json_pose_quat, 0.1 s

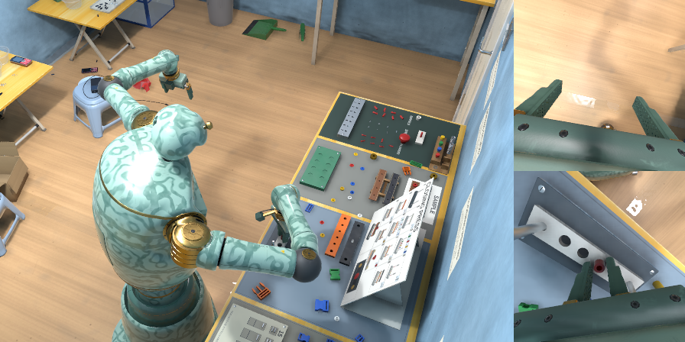R 438 -97 45, 1 -1 -100, -9 100 -1, 23. L 290 734 98, 17 19 -97, 73 -68 0, 110. Base. Camera -25 -1032 1479, 25 64 -73, 93 -35 1
{"right": {"position": [0.438, -0.097, 0.045], "rotation": [0.003, -0.047, 0.999, -0.003], "gripper": 0.023}, "left": {"position": [0.290, 0.734, 0.098], "rotation": [0.053, -0.910, -0.394, -0.118], "gripper": 0.110}, "base": [0.000, 0.000, 0.000]}

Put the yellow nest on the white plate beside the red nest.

{"right": {"position": [0.439, -0.095, 0.060], "rotation": [0.004, -0.047, 0.999, -0.003]}}
